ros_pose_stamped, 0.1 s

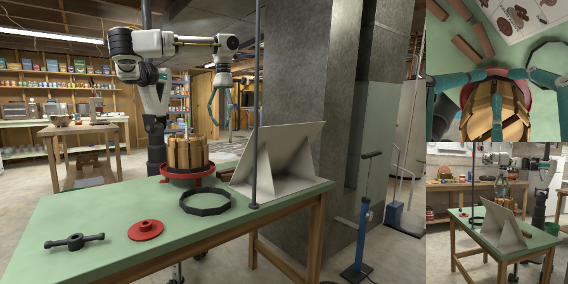R 540 -217 263, 0 1 -100, -21 -98 -1, 36, tips 0 -24 200, 21 12 199, -21 12 200. Base. Camera 865 -1029 342, -41 89 -18, 91 42 -1
pose: {position: {x: 0.5400, y: -0.2166, z: 0.2633}, orientation: {x: -0.994, y: 0.108, z: 0.002, w: 0.006}}
gripper: {position: 0.0357}
thumb: {thumb_x: 0.0000, thumb_y: -0.0241, thumb_z: 0.1999}
index: {index_x: 0.0210, index_y: 0.0124, index_z: 0.1993}
middle: {middle_x: -0.0209, middle_y: 0.0122, middle_z: 0.1996}
base: {forward: 0.0000, left: 0.0000, turn_left: 0.000}

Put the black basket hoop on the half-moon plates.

pose: {position: {x: 0.5397, y: -0.2207, z: 0.2595}, orientation: {x: -0.994, y: 0.106, z: 0.002, w: 0.006}}
gripper: {position: 0.0355}
thumb: {thumb_x: 0.0000, thumb_y: -0.0239, thumb_z: 0.1999}
index: {index_x: 0.0212, index_y: 0.0119, index_z: 0.2000}
middle: {middle_x: -0.0209, middle_y: 0.0124, middle_z: 0.1995}
